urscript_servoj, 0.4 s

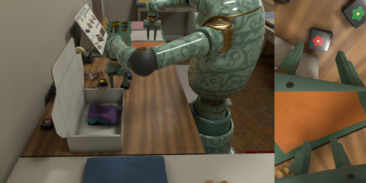R joints 94 77 -91 119 116 -102 -15, 418 -368 113, 0 -1 -100, -100 1 0, 35. L joints 93 42 -96 102 112 -97 33, 495 198 71, -1 1 -100, -84 -54 0, 59. Torso joints 267. Base. Camera 224 1051 648, 17 -81 -57, -98 -20 0
servoj([1.6391, 1.3353, -1.5875, 2.0737, 2.0270, -1.7773, -0.2603]) # right
rq_move(174) # right
servoj([1.6250, 0.7401, -1.6718, 1.7842, 1.9575, -1.6999, 0.5767]) # left
rq_move(118) # left
set_torso([0.267])
set_base([0.000, 0.000, 0.0000])

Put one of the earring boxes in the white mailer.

servoj([1.5432, 0.7264, -1.6721, 1.7434, 1.8552, -1.6268, 0.5413]) # left
rq_move(123) # left
set_base([0.000, 0.000, -0.0002])
